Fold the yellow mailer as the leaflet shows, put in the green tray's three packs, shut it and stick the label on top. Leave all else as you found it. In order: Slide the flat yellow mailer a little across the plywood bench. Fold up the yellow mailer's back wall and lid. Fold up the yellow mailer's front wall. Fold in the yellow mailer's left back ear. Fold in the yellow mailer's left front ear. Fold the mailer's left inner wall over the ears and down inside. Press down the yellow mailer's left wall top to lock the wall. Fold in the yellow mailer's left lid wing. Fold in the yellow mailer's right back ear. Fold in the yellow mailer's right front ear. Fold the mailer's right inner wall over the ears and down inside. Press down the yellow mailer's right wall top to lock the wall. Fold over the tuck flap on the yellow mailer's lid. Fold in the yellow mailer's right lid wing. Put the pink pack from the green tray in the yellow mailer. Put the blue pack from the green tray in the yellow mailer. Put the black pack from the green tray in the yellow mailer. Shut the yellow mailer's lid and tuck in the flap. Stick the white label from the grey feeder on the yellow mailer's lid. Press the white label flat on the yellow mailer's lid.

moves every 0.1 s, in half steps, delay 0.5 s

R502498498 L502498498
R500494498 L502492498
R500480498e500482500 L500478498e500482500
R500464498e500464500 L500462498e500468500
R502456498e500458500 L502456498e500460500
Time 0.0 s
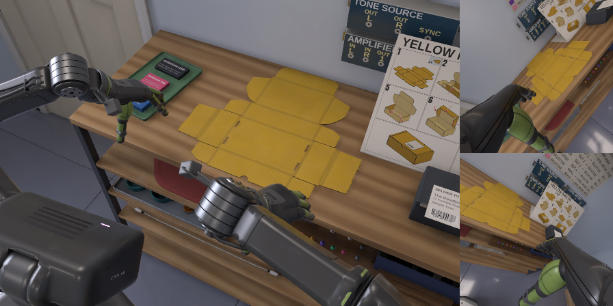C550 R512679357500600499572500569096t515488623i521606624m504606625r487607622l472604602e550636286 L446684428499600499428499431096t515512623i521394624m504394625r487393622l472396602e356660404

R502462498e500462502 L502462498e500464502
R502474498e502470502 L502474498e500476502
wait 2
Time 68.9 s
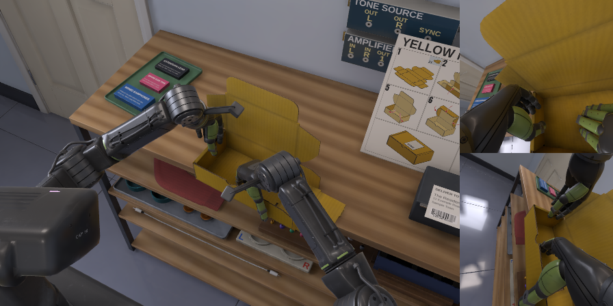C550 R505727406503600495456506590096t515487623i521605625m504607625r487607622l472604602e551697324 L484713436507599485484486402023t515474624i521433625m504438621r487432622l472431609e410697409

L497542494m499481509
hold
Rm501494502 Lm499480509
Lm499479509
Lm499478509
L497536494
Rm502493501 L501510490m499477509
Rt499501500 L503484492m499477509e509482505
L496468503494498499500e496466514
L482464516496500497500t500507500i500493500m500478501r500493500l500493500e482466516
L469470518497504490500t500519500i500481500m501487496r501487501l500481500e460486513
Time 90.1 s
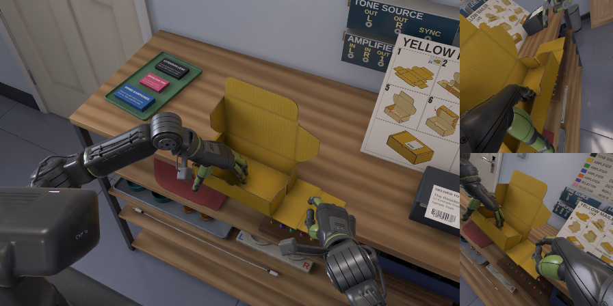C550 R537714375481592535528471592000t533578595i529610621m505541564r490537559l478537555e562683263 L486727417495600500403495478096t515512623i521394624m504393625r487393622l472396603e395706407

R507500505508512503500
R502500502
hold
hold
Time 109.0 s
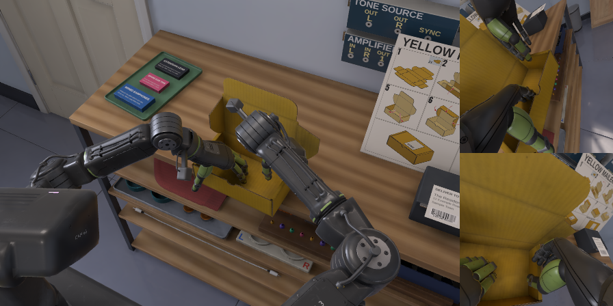C550 R519709412482598498583517554032t515526624i520567625m503579630r488568622l472570609e549671336 L486727418495600500403495477096t515512623i521394624m504393625r487393622l472396603e395706408

R488436502529478492500
R487434504529478494500
R487432508531478494500m500499499
R488430515531480492500 Lm500503502
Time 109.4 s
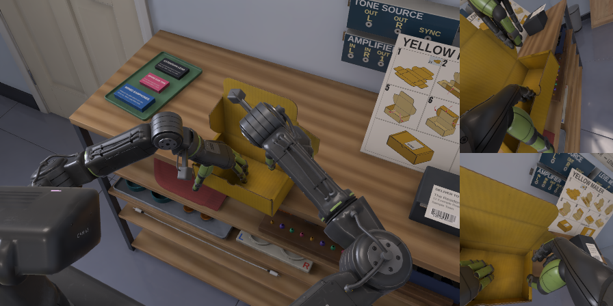C550 R521699412483598506579510560032t515526624i521568625m503577629r488569622l472571609e552667332 L486727418495600500403495477096t515512623i521394624m504394625r487393622l472396603e395706407

R487430520531480492500e506486487
R491432523531482494500
R498440530529484494500
R507454541527486492500
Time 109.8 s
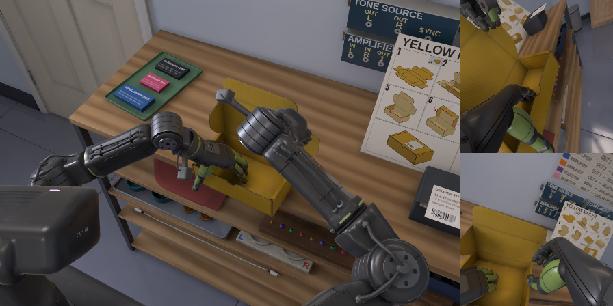C550 R518684413486596525568491573028t515526624i521568625m504569626r488569622l472571609e555664327 L486727418495600500403495477096t515512623i521394624m504394625r487393622l472396603e395706407

R518492549521492493500
R526526548513498494500
R520552531506500497500
R507558509
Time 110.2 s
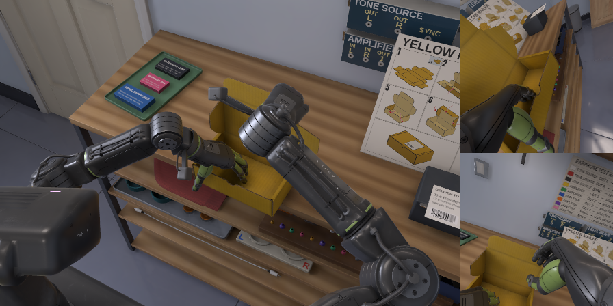C550 R516667419487587547554466577028t515526624i521568625m504568625r488569622l472571609e557662323 L486727418495600500403495477096t515512623i521394624m504394625r487393622l472396603e395706408

R500536498
R498510498
Lm500502501
Rt500504500i500495500m500496500r500495500l500495500
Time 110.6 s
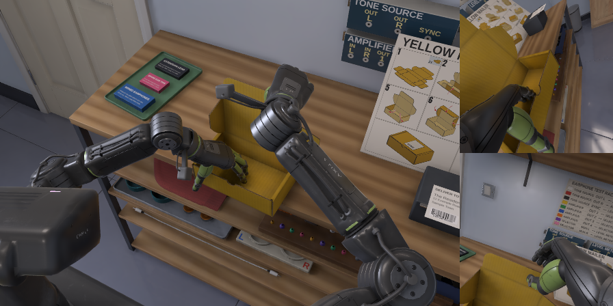C550 R520667430489581557547454575028t515526624i521568625m504568625r488569622l472571609e556668325 L486727418495600500403495478096t515512623i521394624m504394626r487393622l472396603e395706408

hold
Rt500504500i500495500m500496500r500495500l500495500
Rt500504500i500495500m500496500r500495500l500495500
Rt500504500i500495500m500496500r500495500l500495500
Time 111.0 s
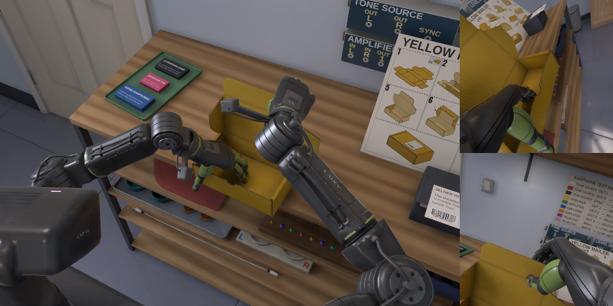C550 R520674430488581558547453575028t515526624i521568625m504568625r488569622l472571609e557671324 L486727418495600500403495478096t515512623i521394624m504394626r487393622l472396603e395706408

Ri500494500m500496500r500495500l500495500
Rt499504500i500494500m500495500r500495500l500495500
Rt499504500i500494500m500495500r500495500l500495500
Rt500504500i500494499m500495500r500495500l501495500
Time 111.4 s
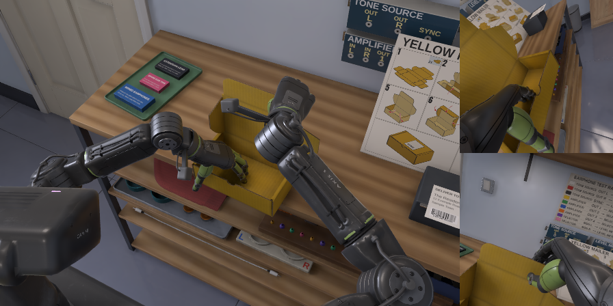C550 R520674430489581558547453575019t515530624i521563625m504564625r488564622l472565609e557671324 L486727418495600500403495478096t515512623i521394624m504394625r487393622l472396603e395706408

Rt500504500i500494499m500495500r500495500l501495500
Rt500501500i500498499m500495500r500496500 Lm500502501
Rt500502500m500501500r500495500l500496500
Rt502515494i499492496m500498498
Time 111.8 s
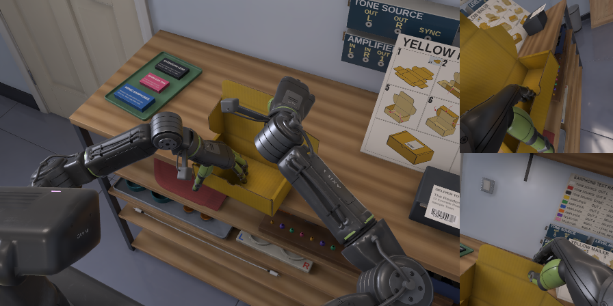C550 R520674430489581558547453575009t515534624i521557626m504558625r488557622l472559609e557671324 L486727418495600500403495478096t515512623i521394624m504394625r487393622l472396603e395706408

Rt503528487i499484493m500495496
Rt505536481i499480491m500492496r501494497 Lm501502502
Rt504533482i498479490l501497499
Rt504532483r501493496
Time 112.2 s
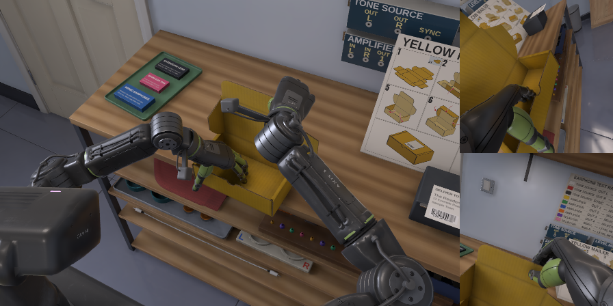C550 R520674430488581558547453575002t515536625i521554626m504553625r488551622l473553609e557671324 L486727418495600500403495478096t515512623i521394624m504394625r487393622l472396603e395706408

Rm501493496
Lm500501502
Ri497479490l502498499
hold
Lm500501501
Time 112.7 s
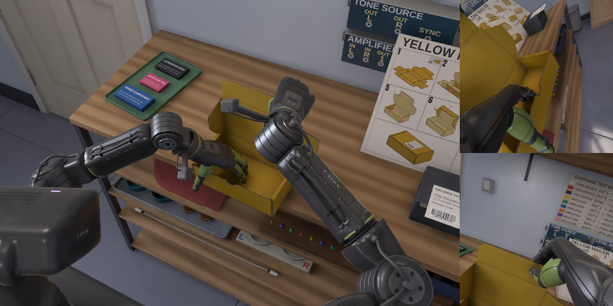C550 R520674430488581558547453575000t515540623i521553625m504552624r487550622l472551609e557671324 L486727418495600500403495478096t515512623i521394624m504394625r487393622l472396603e395706408

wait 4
R500496500
Lm500500501
hold
hold
hold
R498496498502500498500t503532483r502493497l503498499
R493498489513500492500
R488500480524502485500e511518479
R487502476529502482500
R487504478529502482500
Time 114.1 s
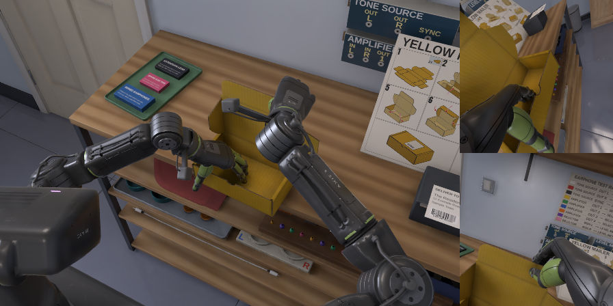C550 R520674430488581558547453575000t516540623i521553625m504552624r487549622l472550609e557671324 L486727418495600500403495478096t515512623i521394624m504394625r487393622l472396603e395706408

R486506480529502482500
R486506480529500482500
R488510480529500482500
R488512482531502482500t502532483i498478489m501494497l502499499
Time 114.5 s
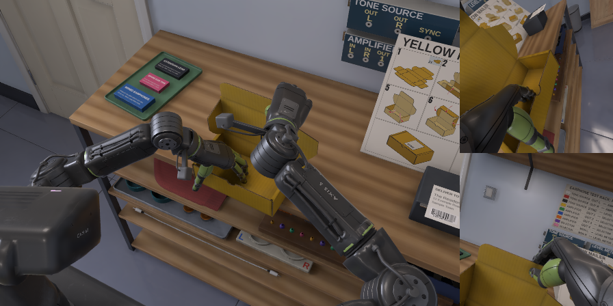C550 R519674428494574567543441569000t516540623i521553625m504551624r488549622l473550609e558673321 L486727418495600500403495478096t515512623i521394624m504394625r487393622l472396603e395706408

R488518484531502482500e496546485
R490524485531500482500
R493534489529500482500
R497542494529502482500
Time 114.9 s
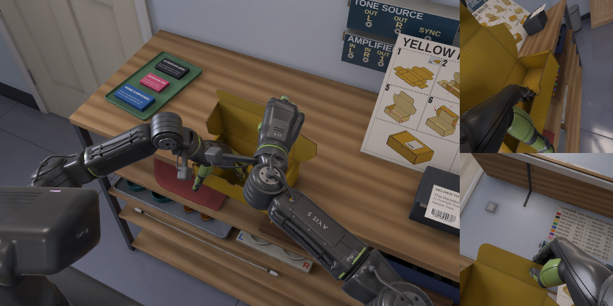C550 R516675423504556583532421552000t516540623i521554626m504551624r488548622l473550609e559684316 L486727418495600500403495478096t515512623i521394624m504393625r487393622l472396603e395706408

R502554502526502483500t501530484i498476488m500493496r501493496l502499500 Lm501502501
R505564511524502485500
R507550511513502492500t501529485i498478489m500492496r502489494l503498499 Lm501504501
R505528509t501523489i498484492m500494497r502491496l502498499
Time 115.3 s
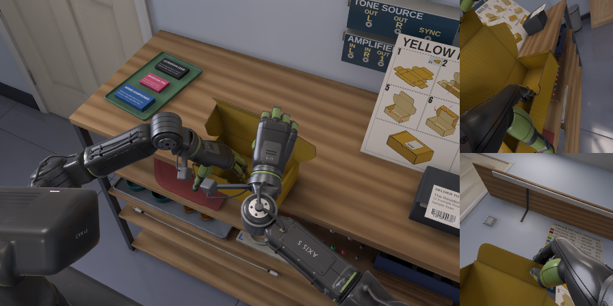C550 R514677420509537592522409534000t516540623i521554626m505552624r488549622l472551609e559691313 L486727418495600500403495477096t515512623i521394624m504393625r487393622l472396603e395706407

Rt501510497i499496499m500498500r501496499l501500500
Rt501501499i499504501m500502501r500501500l499502500
Rt501500499i498506501m500504501r500503500 Lm501504502
R503512504t501498499i500508501m500506500r500504500l500505500
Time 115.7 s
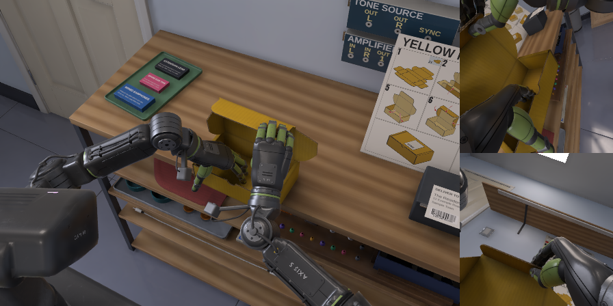C550 R514684419514515598508401514000t514539624i521550625m505552624r487552623l473551609e555704310 L486727418495600500403495477096t515512623i521394624m504392625r487393622l472396603e395706407

Rt500486500i500515500m500516500r500514499l500519500
Ri500518500m500516500r501514498l501519500 Lm501504502
Rt500490501i499513499m500515500r502512498l502516499
Ri499506499m499508500r502509497l501506499 Lm501504502
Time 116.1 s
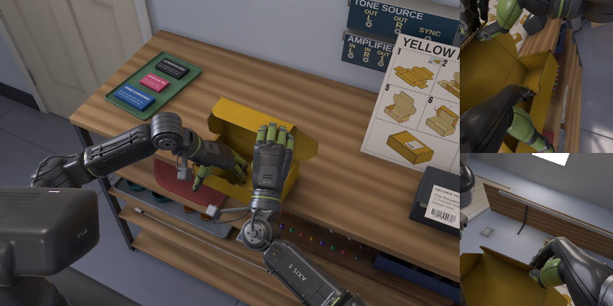C550 R514685420514515598508401514002t515538624i522554626m505555625r486555624l472553609e554704310 L486727418495600500403495477096t515512623i521394624m504393625r487393622l472396603e395706407

Ri499501499r501505497l501500500
Ri499498499m499496500l499498501 Lm501504502
Ri499496499m500494500r499496501
R500500500498500502500t500491500i499505499m500504500r499504502l500507500
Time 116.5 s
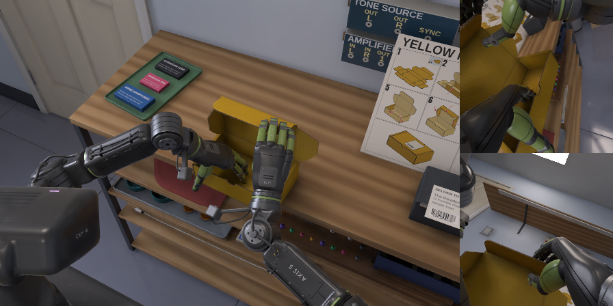C550 R514686420514515598509401514033t515525624i522573626m505573625r487571622l473572609e554705310 L486727418495600500403495477096t515512623i521394624m504393625r487393622l472396603e395706408

R498496498489500509500t500479500i499519499m501515500r499515501l500518499e508484501
R499490496478500515500t500469500i499534498m501529500r500523501l499529494
R497486496471500518500t500473499i500531497m501537497r500524500l500522493
R495484493469500518500t500483498i501514499m500522499l500512494
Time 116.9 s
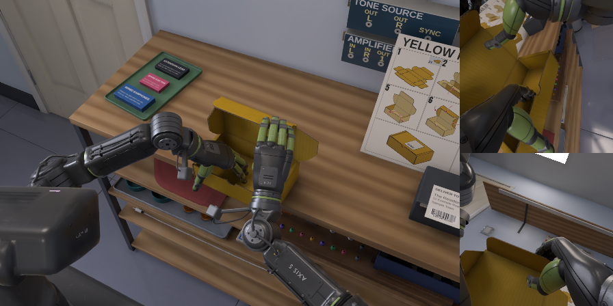C550 R514686420514516598509402515035t515524624i521575625m504574625r488575620l472573609e554705310 L486727418495600500403495477096t515512623i521394624m504393625r487393622l472396603e395706408

R493476491472500516500i501499500m500506499r500508500l500505497
R493468489472500516500i501495502m499495501r500505500
R494464487471500518500e512444516
R494466485471500518500
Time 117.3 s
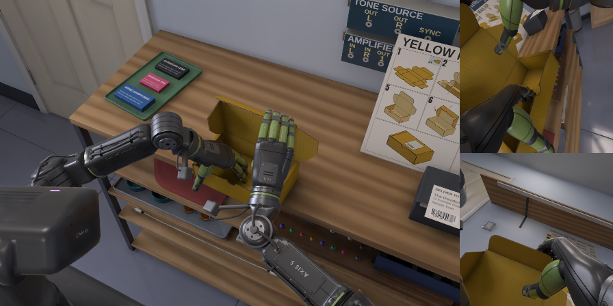C550 R514686419512531594519406529095t515495625i520607623m505602626r487597622l472600605e556700311 L486727418495600500403495477096t515512623i521394624m504394625r487393622l472396603e395706407

R506482471471498518500 Lm500504501
R522498455473496521500
R531504450477496521500
R531504450477494521500 Lm500504502
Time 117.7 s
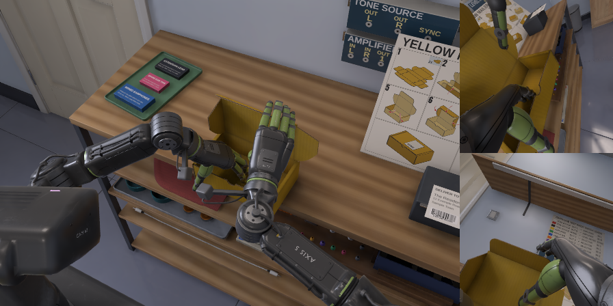C550 R512680417506552585531418548096t515488623i521604625m504607625r487607622l472602604e559691314 L486727418495600500403495477096t515512623i521394624m504394625r487393622l472396603e395706408

R529504451475494521500
R530504454475496521500e517464434
R532506458475496521500
R535510462477496519500
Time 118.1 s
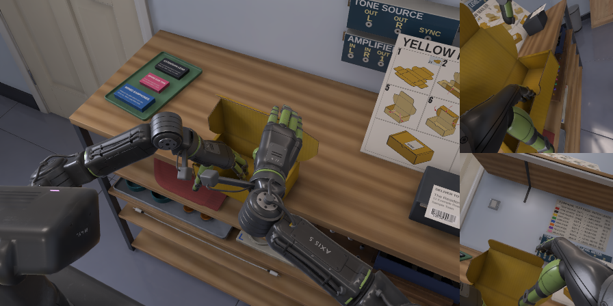C550 R515679409496566575540432562096t515488623i521604625m504607625r487607622l472602603e562684310 L486727418495600500403495477096t515512623i521394624m504394625r487393622l472396603e395706408

R545528478486498512500
R557546493495500505500
R562560504
R561560510500500502500
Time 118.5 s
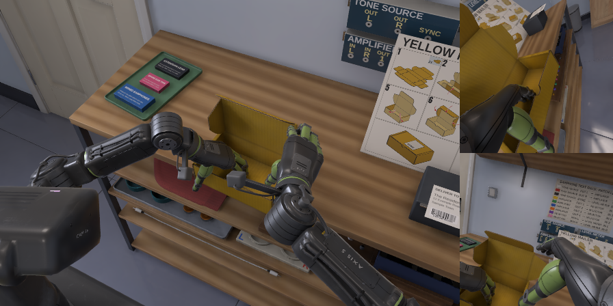C550 R521681398482577561547452574096t515488623i521604625m504607625r487607622l472602603e566678295 L486727418495600500403495477096t515512623i521394624m504394625r487393622l472396603e395706407

R552554515497498506500 Lm501504502
R540544519493496509500
R527528524488494515500
R516518528483490520500
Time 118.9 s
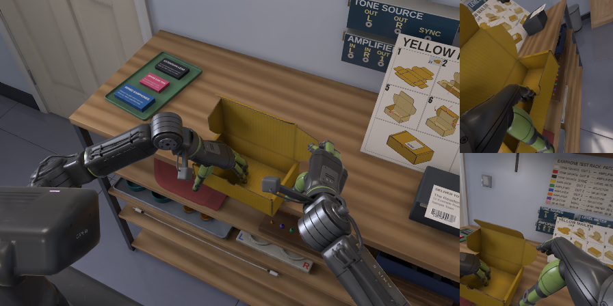C550 R534690394475580554550462578096t515488623i521604625m504607625r487607622l472602603e566677281 L486727418495600500403495477096t515512623i521394624m504394625r487393622l472396603e395706407

R512510530483488524500
R510510530483490524500
R502508529485490524500
R490506527487492522500
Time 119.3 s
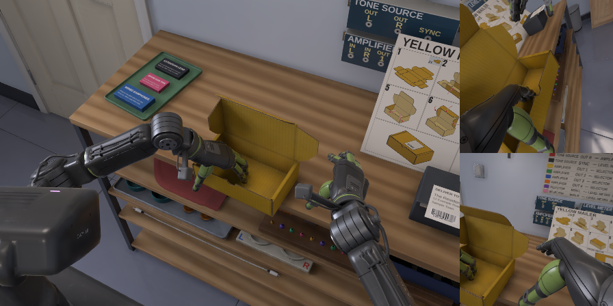C550 R543701398467581549550471582096t515488623i521604625m504607625r487607622l472602603e566679280 L486727418495600500403495477096t515512623i521394624m504394625r487393622l472396603e395706407

R464504526492496513500e497498536
R441502516
R445500489502504500500
R457502462504508501500
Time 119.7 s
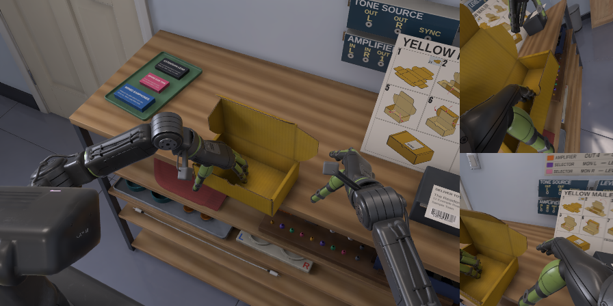C550 R545703403451579537547488588096t515488623i521604625m504607625r487607622l472602603e566679287 L486727418495600500403495477096t515512623i521394624m504394625r487393622l472396603e395706407

R454504454506514501500
R442502462508518501500 Lm500502501
R435494485510520499500i501501500
R432486507512522500500 Lm499501501
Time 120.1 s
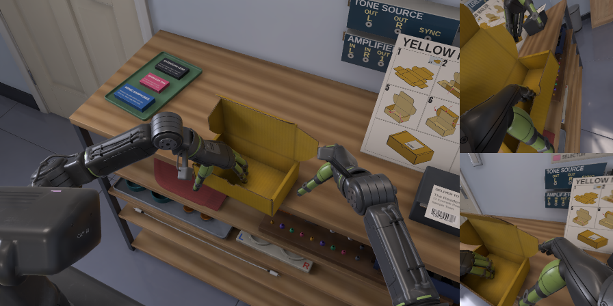C550 R535704406444576532546496589096t515488623i520604625m504607625r487607622l472602603e566679294 L486727418495600500403495477096t515512623i521394624m504394625r487393622l472396603e395706408

R436480528514522502500i502499500 Lm499500501
R444480543512522500500i503498501
R456484555510520499500i503498501e479522586
R468488562510518499500i503498501e475520581
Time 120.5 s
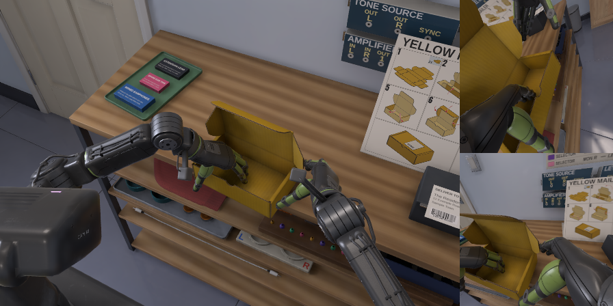C550 R524705399449574544557491582096t515488623i520607624m504607625r487607622l472602603e566681288 L486727417495600500403495478096t515512623i521394624m505395625r487393622l472396603e395706408

R481496566510518497500i503498501e472524573 Lm499500501
R492502563508516497500e472520563
R497502540504510499500
R499500508 Lm498500502
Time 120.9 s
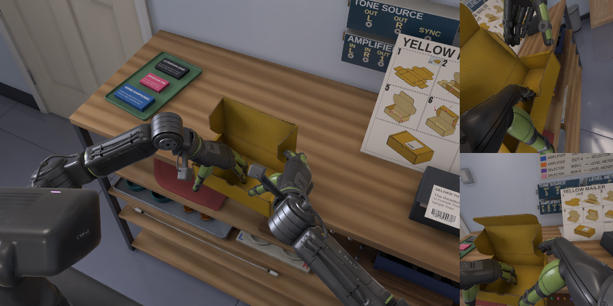C550 R514701406456569557569485571096t515488623i520608623m504607625r487607622l472602603e564686298 L486727417495600500403495478096t515512623i521394624m505395625r487393622l472396603e395706408

R488500468
R478500439500498498500i500501499 Lm498500502
R483500433495490491500i499502499
R494500441488482484500e526468455
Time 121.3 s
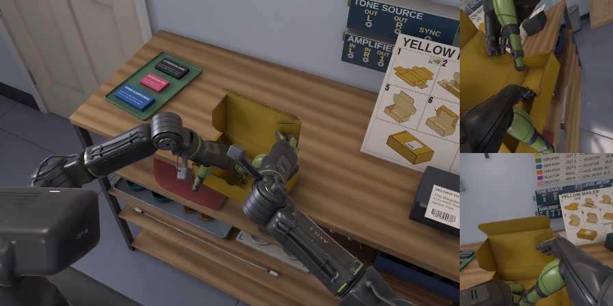C550 R511700419465566567577479560096t515488623i522604625m504607625r487607622l472602603e558690314 L486727417495600499403495478096t515512623i521394624m505394625r487393622l472396603e395706407

R501500444486478482500i499503499
R503500450488478484500
R500498470491486491500i499503499 Lm498499500
R499498490
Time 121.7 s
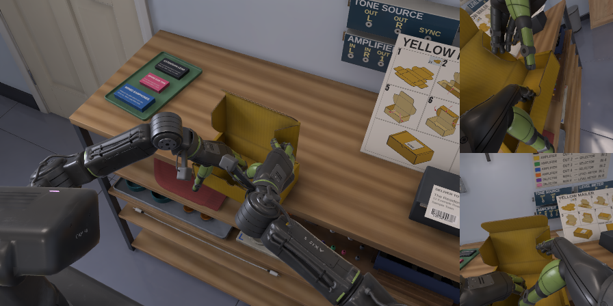C550 R507700409466567566575478562096t515488623i523603625m504606625r487607622l472602603e560691310 L486727417495600500403495478096t515512623i521394624m504394626r487393622l472396603e395706407

hold
hold
Lm499499501
hold
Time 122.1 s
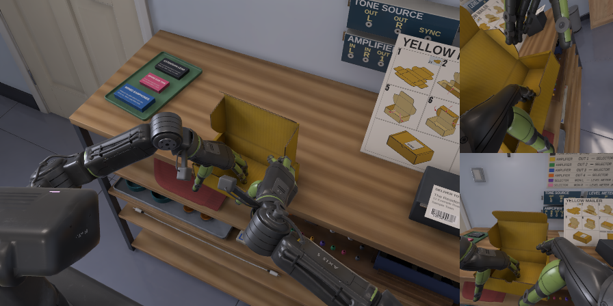C550 R508700399465575556564476573096t515488623i522605625m504606625r487607622l472603603e563685302 L486727417495600500403495478096t515512623i521394624m504394626r487393622l472396603e395706408

R500500502
R499502504
hold
hold
hold
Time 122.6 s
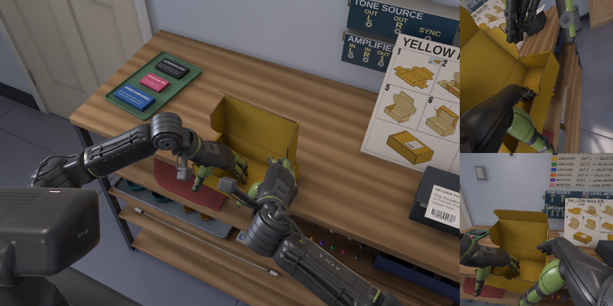C550 R508700398465576554563476574096t515488623i521606624m504606625r487607622l472603603e564684301 L486727417495600499403495478096t515512623i521394624m504394625r487393622l472396603e395706408

R516494484489500489500 L501496494497492506500
R531488466477500477500 L510478487499482504500
R536484458473498474500 L522472485500474498500
R536484456473498474500 L530480486503470494500m501501500
R538486455475498477500 L532488486505468493500
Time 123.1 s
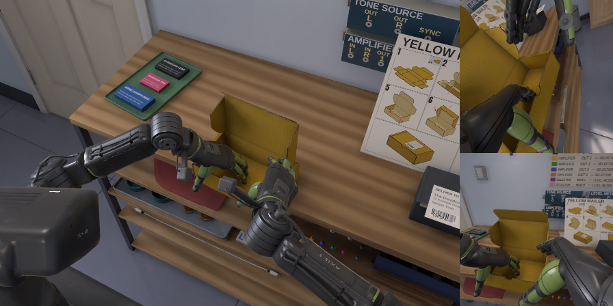C550 R508701398465576554563476574096t515488623i521606624m504606625r487607622l472603603e564684302 L486727417495600499403495478096t515512623i521394624m504394625r487393622l472396603e395706408

R543488453479494479500 L532490488505468491500m501501499
R557490447486484484500 L532492488505468491500
R573490439493476489500 L536492487505468491500
R579492434497474494500 L542494487507468493500
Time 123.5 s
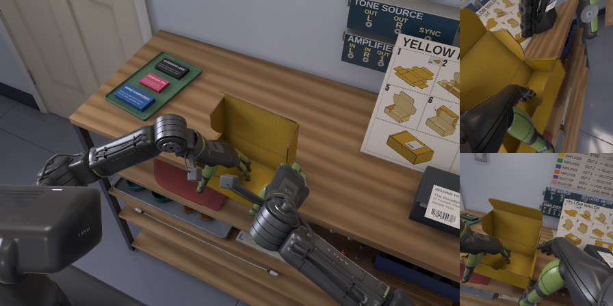C550 R515699391477588541559479578096t515488623i521606624m504606625r487607622l472603603e565678299 L489724415496600499407496464096t515512623i521394624m503393626r487393622l472396603e398705408

R579492436497474494500 L545494494507470493500
R579492438497474494500 L539496511505480495500
R572492443497474494500 L530498532503490496500
R541494465499484496500 L524498544e516482504
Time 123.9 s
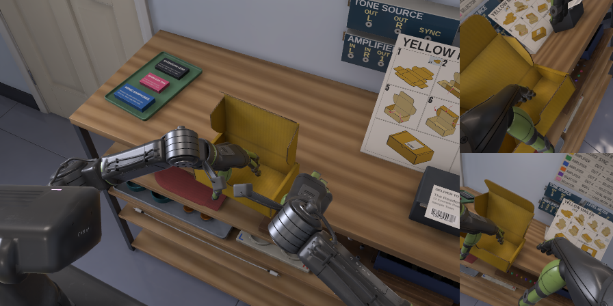C550 R527698379488596527549482585096t515488623i521606624m504606625r487607622l472603603e567672288 L497722413503600502419504442096t515512623i521394624m504394625r487393622l472396603e406707406

R512496487500494498500 L522498547
L520500547
L519498543
L511496526
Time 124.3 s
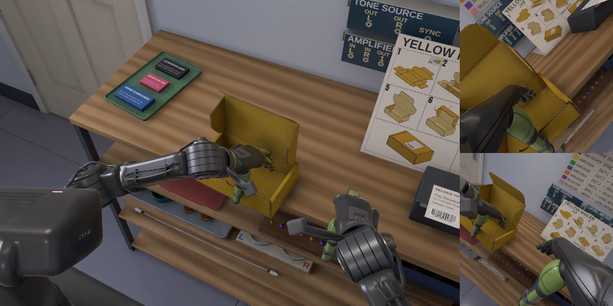C550 R545696365487597522530483594096t515488623i521606624m504606625r487607622l472603603e563670261 L507721414506600507432510428096t515513623i521394624m504394625r487393622l472396603e416707403

L497492506
R496498499 L474468486
L451442475
L436430481
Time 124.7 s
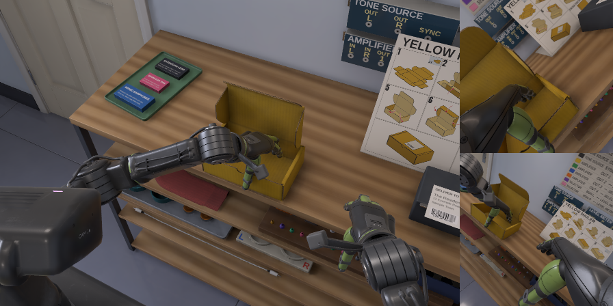C550 R549696362487597521525482595096t515488623i521606624m504606625r487607622l472603603e560669254 L512722424507600507432510427096t515513623i521394624m504394625r487393622l472396603e420703403

L426430492
L421436504500498500500
L418442513500496500500e449476521
L416456527502490500500
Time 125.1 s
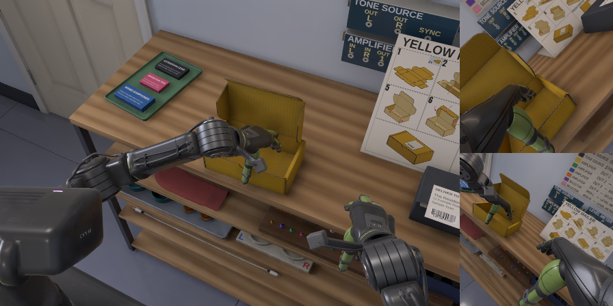C550 R549696362487597521525482595096t515488623i521606624m504606625r487607622l472603603e561669254 L508715424507599508432511427096t515513623i521394624m504394625r487393622l472396603e418701405

L412470541502484500500
L411480547502482498500
L413480549504484499500
L411480549504484499500
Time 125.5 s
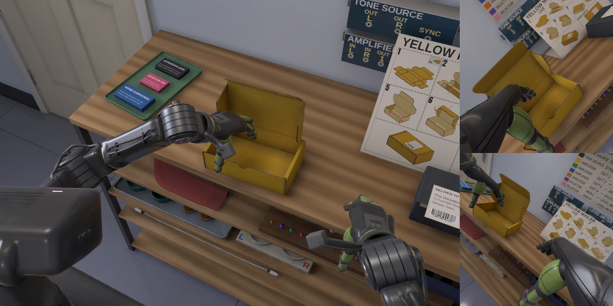C550 R549696362487597521525482595096t515488623i521606624m504606625r487607622l472603603e561669254 L492701424508599508433511426096t515513623i521394624m504394625r487393622l472396603e407697410

L411480549502482498500
L413480549502482498500
L413480549504482499500
L411480547504482499500e432486493
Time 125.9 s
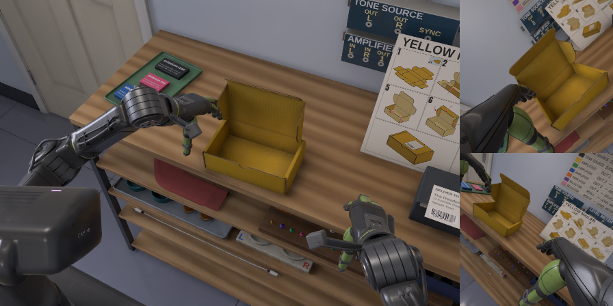C550 R549696362487597521525483595096t515488623i521606624m504606625r487607622l472603603e561669254 L473696435508599512443514419096t515513623i521394624m504394625r487393622l472396603e393696412

L411480547504482499500
L411480547504482497500
L418482544504484499500
L450488526502490500500
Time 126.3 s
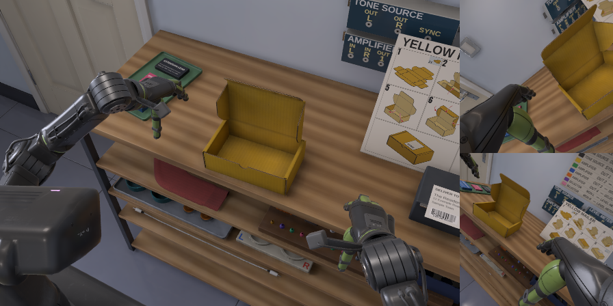C550 R549696362487597521525482595096t515488623i521606624m504606625r487607622l472603603e560669254 L454692446508599515455517412096t515513623i521394624m504394625r487393622l472396603e379695411

hold
L500500500
hold
hold
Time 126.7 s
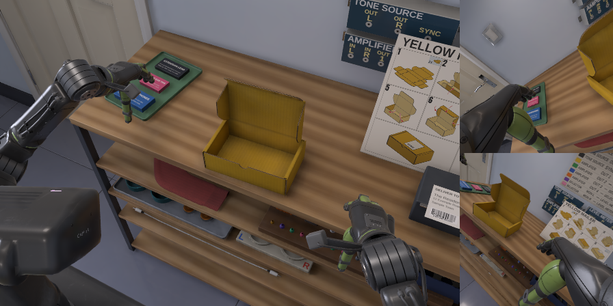C550 R549696362487597521525482595096t515488623i521606624m504606625r487607622l472603603e560669254 L437689456507598519466520408096t515513623i521394624m504394625r487393622l472396603e368693410

L498498498
R498498498
R496498497
L498498498
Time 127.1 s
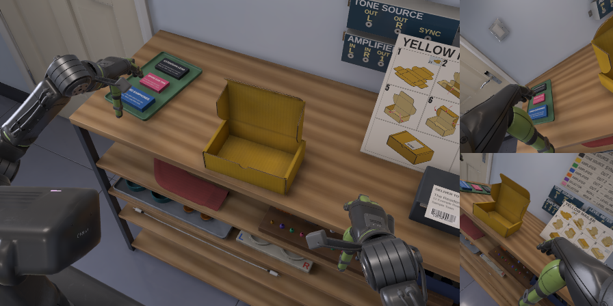C550 R549696362487597521525482595096t515488623i521606624m504606625r487607622l472603603e561669254 L434688458506598520468521407096t515513623i521394624m504394625r487393622l472396603e364692409

hold
R500498498
hold
B504502500
B515507499
B529513498
